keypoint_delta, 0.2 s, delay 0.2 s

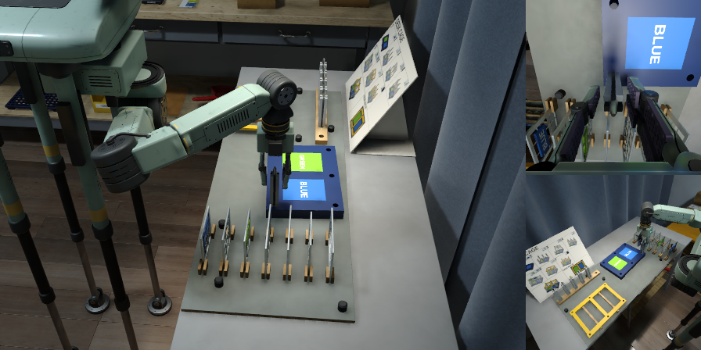R 29 822 1019, 0 100 0, 100 0 -2, 38. Base. Camera 1767, 0 62 78, 100 0 0

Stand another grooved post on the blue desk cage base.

R506457517
